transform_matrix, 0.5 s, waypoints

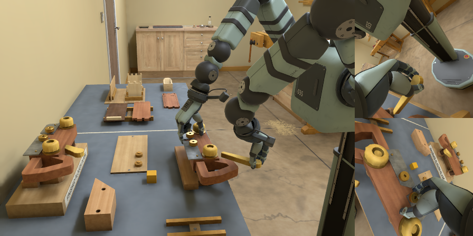R 466 -31 952, -23 -9 -97, 92 32 -24, 34, tips 13 7 105, 12 71 106, 5 37 62, -8 33 55. L 305 111 932, 0 -1 -100, 74 67 0, 21, tips 12 -23 104, 18 -56 105, 4 -57 105, -10 -52 102. Base. Camera 599 818 1357, -10 -92 -37, -99 10 0
right matrix: -0.330 0.916 -0.228 0.466 0.944 0.319 -0.087 -0.031 -0.007 -0.244 -0.970 0.952; gripper: 0.034; thumb: 0.013 0.007 0.105; index: 0.012 0.071 0.106; middle: 0.005 0.037 0.062; ring: -0.008 0.033 0.055
left matrix: -0.675 0.738 0.001 0.305 0.738 0.675 -0.005 0.111 -0.004 -0.003 -1.000 0.932; gripper: 0.021; thumb: 0.012 -0.023 0.104; index: 0.018 -0.056 0.105; middle: 0.004 -0.057 0.105; ring: -0.010 -0.052 0.102
base: 0.000 0.000 0.000

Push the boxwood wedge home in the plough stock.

right matrix: -0.338 0.913 -0.227 0.463 0.941 0.329 -0.080 -0.031 0.002 -0.241 -0.971 0.941; thumb: 0.013 0.008 0.105; ring: -0.008 0.034 0.055
left matrix: -0.681 0.733 -0.003 0.306 0.733 0.680 -0.010 0.111 -0.006 -0.009 -1.000 0.933; gripper: 0.007; thumb: 0.013 -0.042 0.098; index: 0.017 -0.045 0.102; middle: 0.004 -0.051 0.103; ring: -0.010 -0.050 0.101
